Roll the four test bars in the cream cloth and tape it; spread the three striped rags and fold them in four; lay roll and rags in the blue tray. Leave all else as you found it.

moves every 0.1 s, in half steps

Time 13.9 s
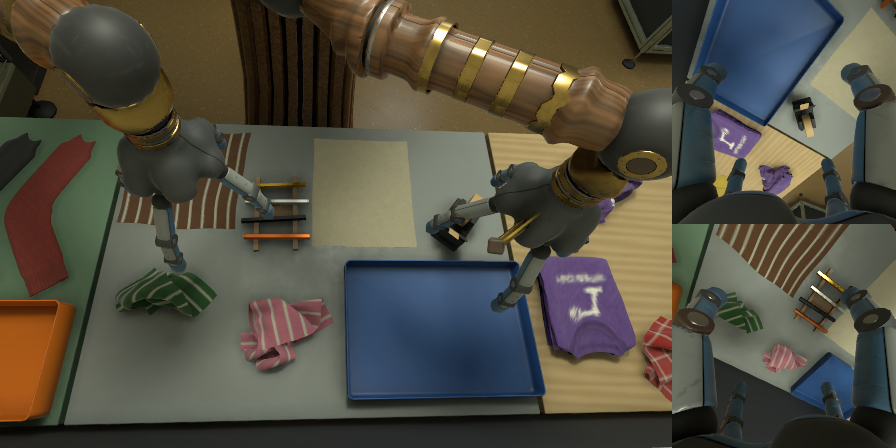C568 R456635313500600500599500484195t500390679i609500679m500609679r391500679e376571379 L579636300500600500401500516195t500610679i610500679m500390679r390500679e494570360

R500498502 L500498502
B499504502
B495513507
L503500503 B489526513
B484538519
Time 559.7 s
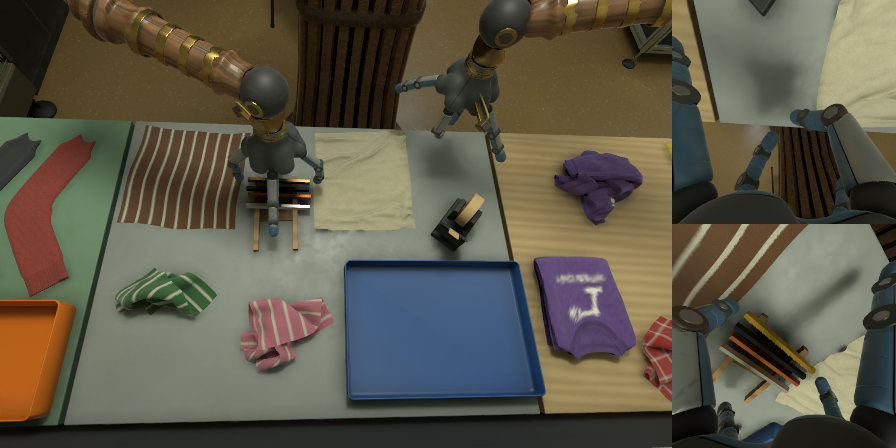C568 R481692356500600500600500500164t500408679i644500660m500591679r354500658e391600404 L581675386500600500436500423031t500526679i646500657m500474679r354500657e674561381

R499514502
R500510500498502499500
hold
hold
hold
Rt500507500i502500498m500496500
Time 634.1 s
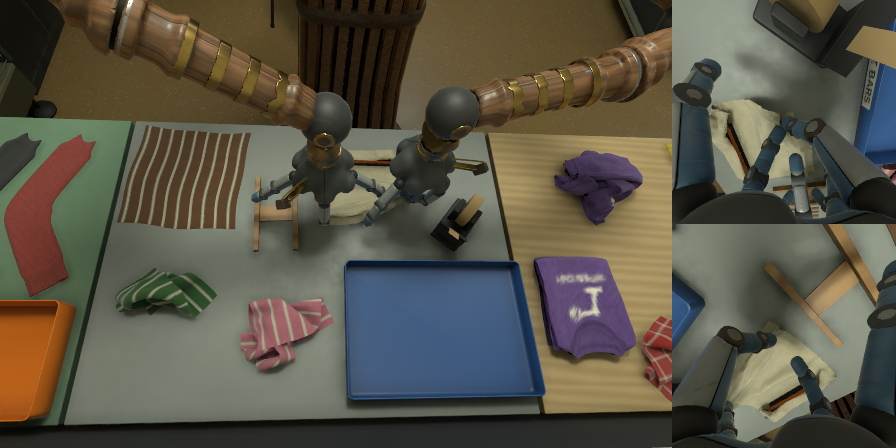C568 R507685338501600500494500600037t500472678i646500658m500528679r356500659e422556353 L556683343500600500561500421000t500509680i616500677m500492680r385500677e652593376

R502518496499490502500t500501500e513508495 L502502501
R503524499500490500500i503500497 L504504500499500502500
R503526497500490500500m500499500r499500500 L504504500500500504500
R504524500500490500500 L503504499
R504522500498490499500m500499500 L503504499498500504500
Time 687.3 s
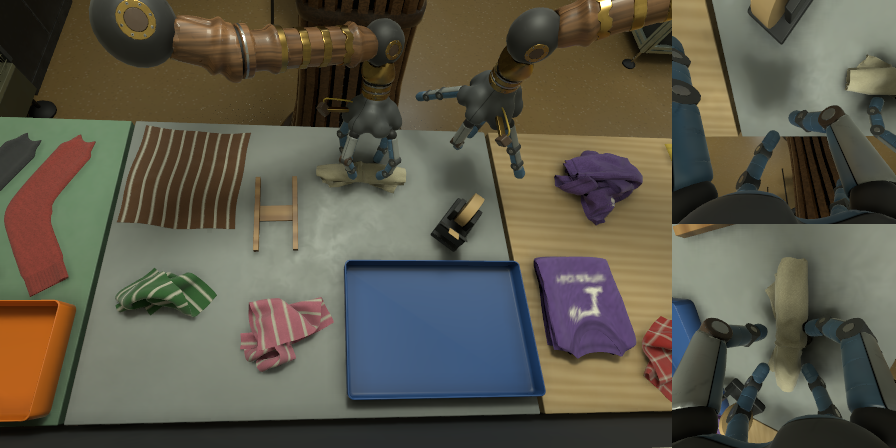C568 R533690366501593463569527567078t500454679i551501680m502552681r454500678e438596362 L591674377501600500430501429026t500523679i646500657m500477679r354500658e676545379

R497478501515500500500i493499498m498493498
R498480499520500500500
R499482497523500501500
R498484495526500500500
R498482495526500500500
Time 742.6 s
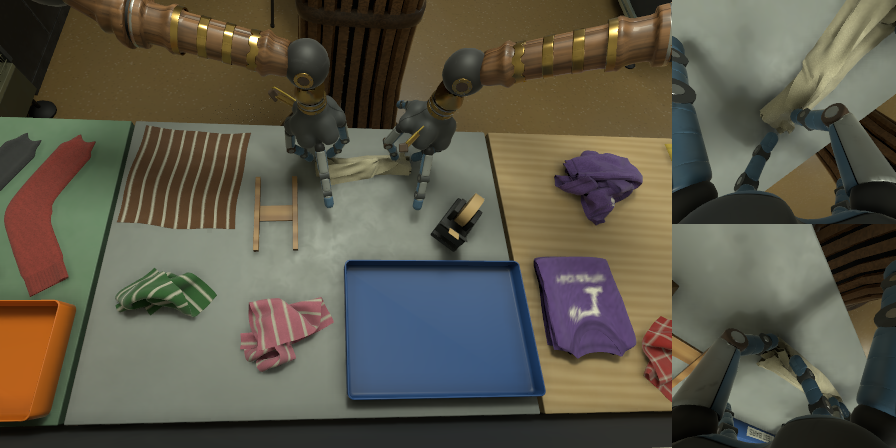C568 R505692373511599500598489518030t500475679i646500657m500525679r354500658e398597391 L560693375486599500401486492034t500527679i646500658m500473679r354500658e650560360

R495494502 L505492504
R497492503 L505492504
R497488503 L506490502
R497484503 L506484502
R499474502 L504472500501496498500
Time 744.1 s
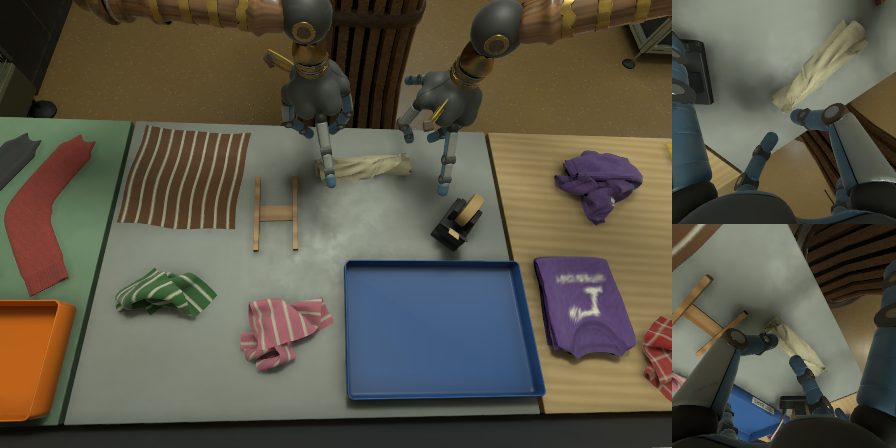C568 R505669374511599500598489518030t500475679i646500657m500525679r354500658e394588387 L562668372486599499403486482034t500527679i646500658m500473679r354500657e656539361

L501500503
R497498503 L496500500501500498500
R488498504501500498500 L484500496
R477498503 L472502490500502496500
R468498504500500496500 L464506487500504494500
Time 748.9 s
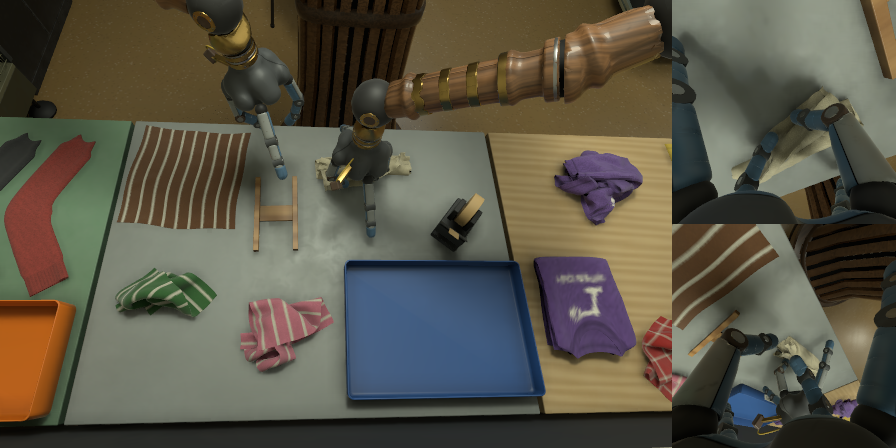C568 R480666376524597500595476518030t500475679i646500657m500525679r354500658e371572416 L528697358500600500402501479033t500526679i646500658m500474679r354500657e610565346

Lt500501501m501500501
L503502499t500496500m500505500
Lt500495500
L504502500t500495500m500505500
L504502500t500496500m500505500
L504502500t500496500m500505500
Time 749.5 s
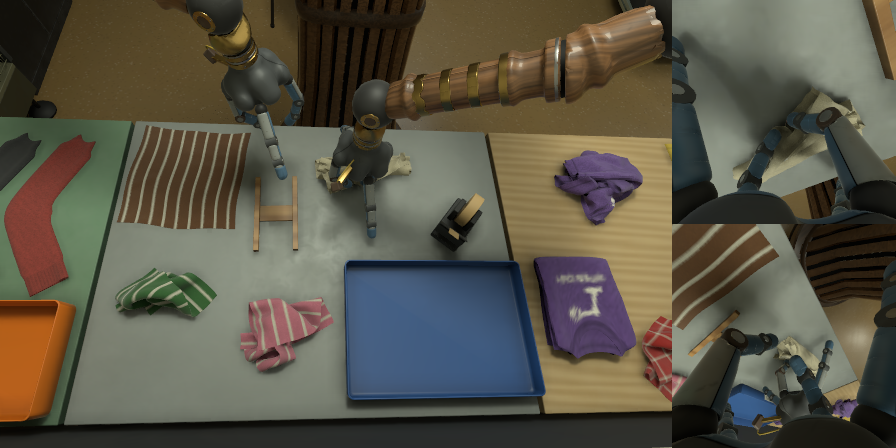C568 R480666376524597500595476518030t500475679i646500657m500525679r354500658e371572416 L528697357501600500402501479018t500519678i646500658m500481679r354500657e610564346

L504502500t500496500m500504500
L504502500t500496501m500504501
L504500500t500497501m500504501
L505500498t500496501m500504501
Lt500495500m500505500
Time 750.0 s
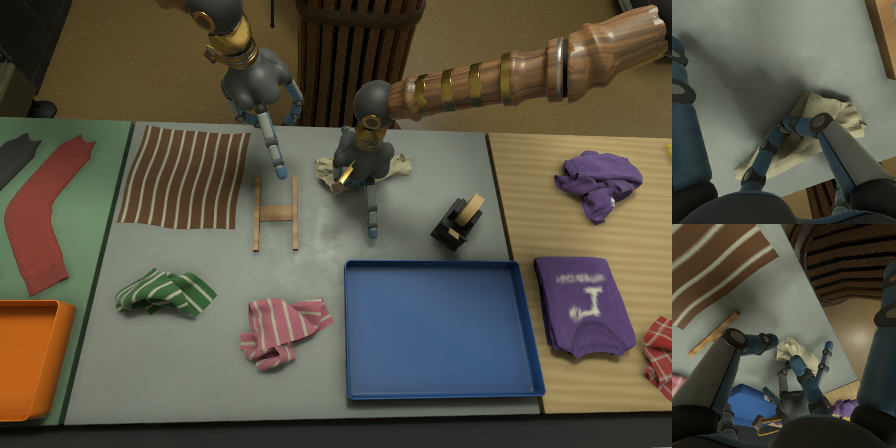C568 R480666376524597500595476518030t500475679i646500657m500525679r354500658e371572416 L529697357501600500402501479003t500512679i646500658m500489679r354500657e611564346

L504502500t500495500m500505500
L504502500t500495500m500506501
L505502498t500497499
L505504498t500487493i496500503m500517490r504500503
L505506498t500477485i493500506m501530478r507500506
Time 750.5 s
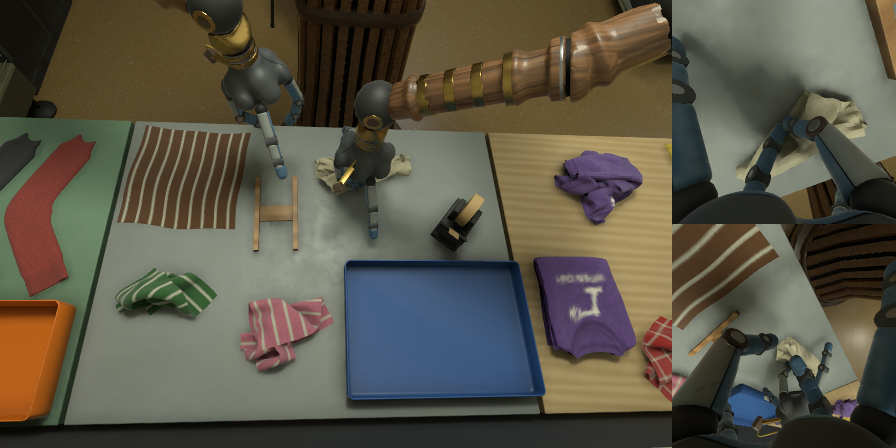C568 R480666376524597500595476518030t500475679i646500657m500525679r354500658e371572416 L529697356501600500402501479000t500511681i644500659m499492681r356500659e611564346

L505506498t500471481i492500506m501536470r508500506
Li492500506r508500506
Li492500506r508500506
Li492500505r508500505
Li492500505r508500505
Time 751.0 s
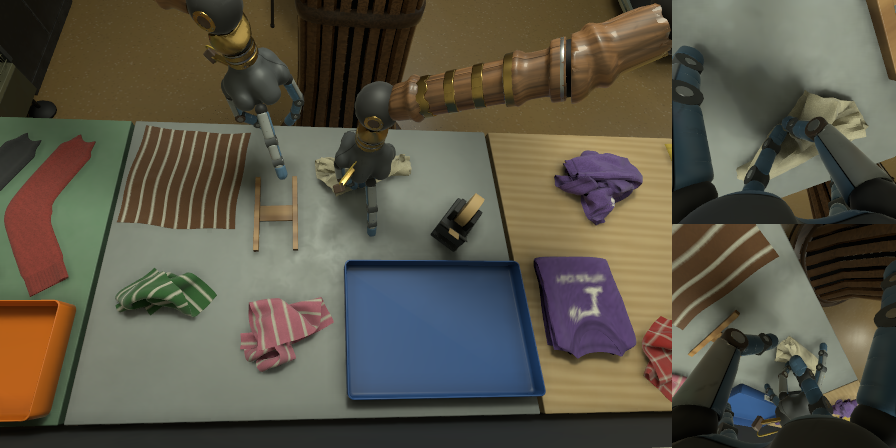C568 R480666376524597500595476518030t500475679i646500657m500525679r354500658e371572416 L529697356500600500402500479000t500510680i631500669m499492680r369500668e612564346

Li492500505r508500505
L504502500i492500505r508500505
L504496502i491500505r508500504
L504490502i491500504r508500504
L504482502500502500500i493500503r507500504
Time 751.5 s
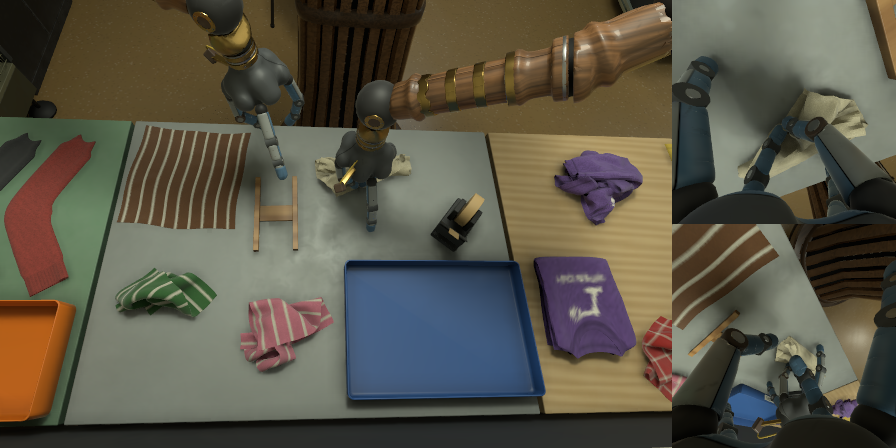C568 R480666376524597500595476518030t500475679i646500657m500525679r354500658e371572416 L530696356501600500402501479000t500510680i618500676m499492680r381500675e612563346

L503478503
L502478505500502500500
L501480507500502500500
L501478507500502500500
L502478510500504500500
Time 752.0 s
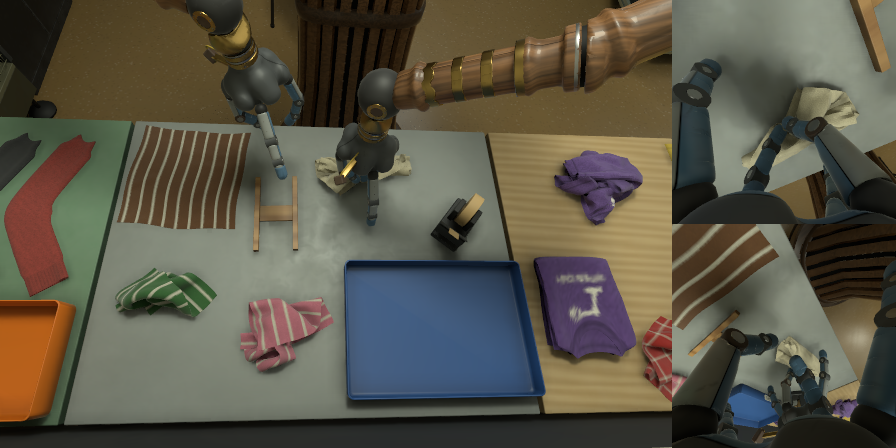C568 R480666376524597500595476518030t500475679i646500657m500525679r354500658e371572416 L530690357501600500402501481000t500510680i616500677m499492680r384500677e613559345

L504476512
L505478515500502500500
L505478515500502500500
L503482514500502500500
L502484512500502500500
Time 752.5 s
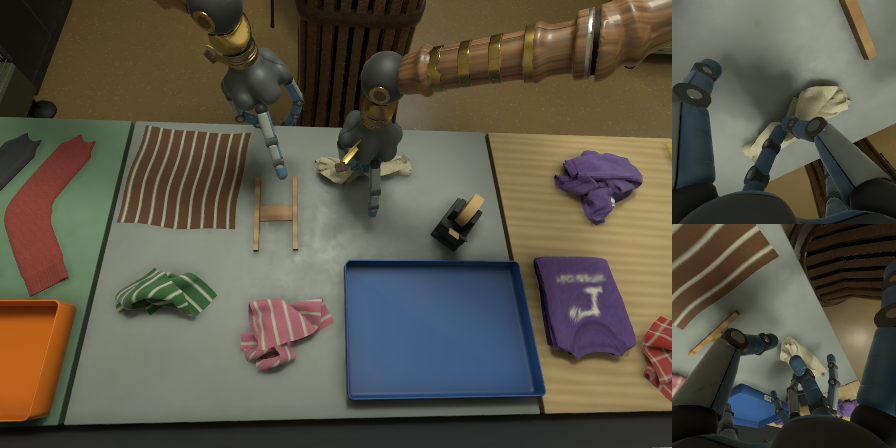C568 R480666376524597500595476518030t500475679i646500657m500525679r354500658e371572416 L530685360500600500401500483000t500510680i616500677m499492680r384500677e614555345

L501490509
hold
hold
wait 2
L502498510
L502496516500502500500
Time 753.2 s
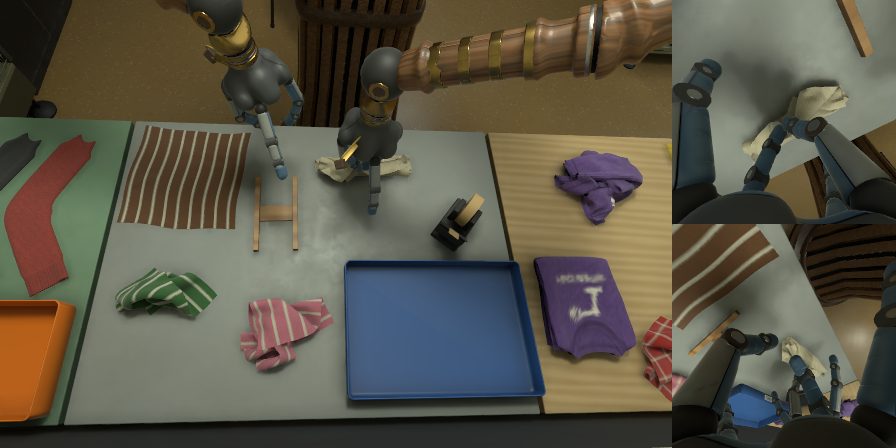C568 R480666376524597500595476518030t500475679i646500657m500525679r354500658e371572416 L530683362501600500401501484000t500510680i616500677m499492680r384500677e614555344

L501496524
L501498529
L501498529500502500500
L500498526
L501502524500502500500
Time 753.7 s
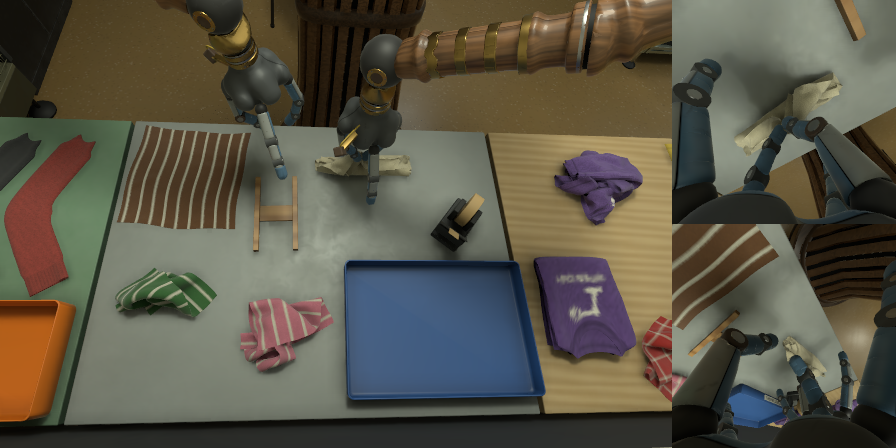C568 R480666376524597500595476518030t500475679i646500657m500525679r354500658e371572416 L530683367501600500401501485000t500510680i616500677m499492680r384500677e614556344

L502504522500504500500
L502508522
L500510520500502500500
L501512518500502500500
L501512518500504500500
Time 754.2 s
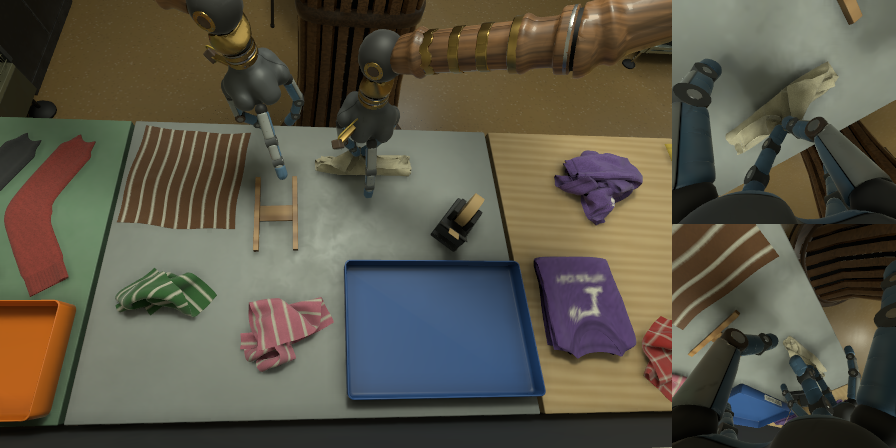C568 R480666376524597500595476518030t500475679i646500657m500525679r354500658e371572416 L530685373501600500401501488000t500510680i616500677m499492680r384500677e612559345

L500514515
L502514512499502502500
L502514510
L501512509500502500500
L501510509
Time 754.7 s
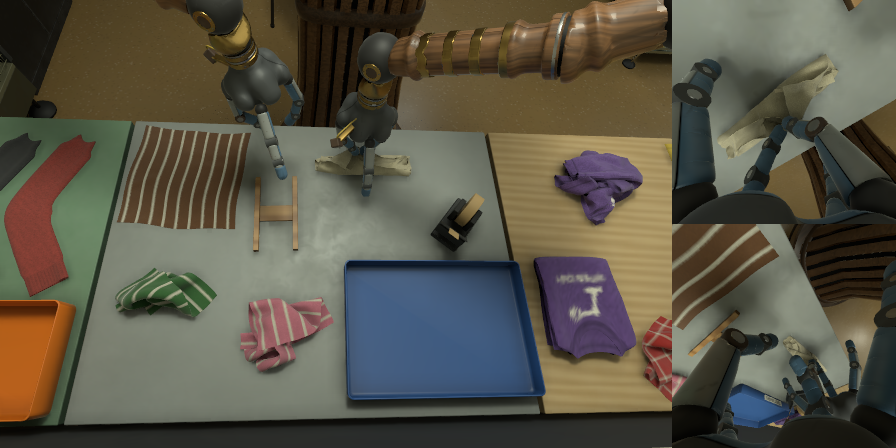C568 R480666376524597500595476518030t500475679i646500657m500525679r354500658e371572416 L530689376500600500401500490000t500510680i616500677m499492680r384500677e611562345

L501508507
hold
L501502503
hold
hold
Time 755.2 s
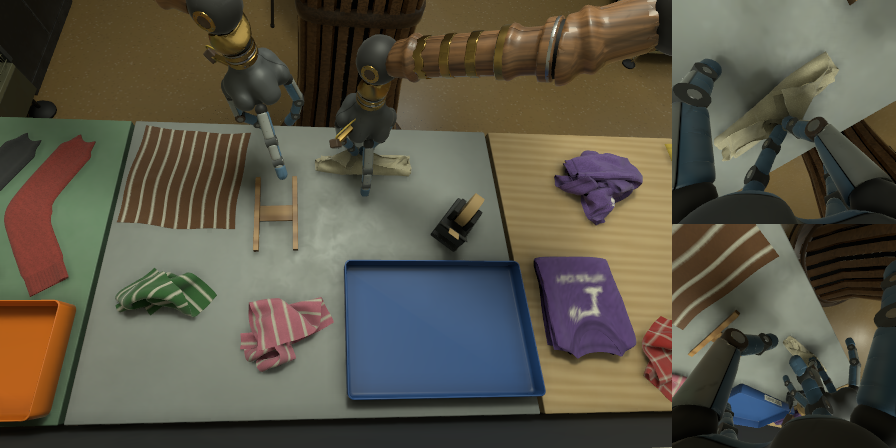C568 R480666376524597500595476518030t500475679i646500657m500525679r354500658e371572416 L530691377501600500400501490000t500510680i616500677m499492680r384500677e610563345

L502498501
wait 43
L502498501
L502498494
L502498490
L503500488
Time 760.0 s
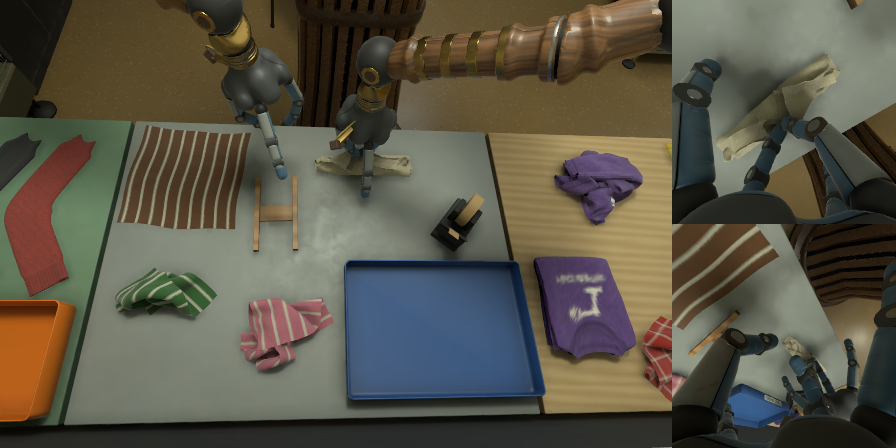C568 R480666376524597500595476518030t500475679i646500657m500525679r354500658e371572416 L530691375501600500400501490000t500510680i616500677m499492680r384500677e610563345

L503500488
hold
L503498499
hold
Lt500475484i499500501m501534475r501500500
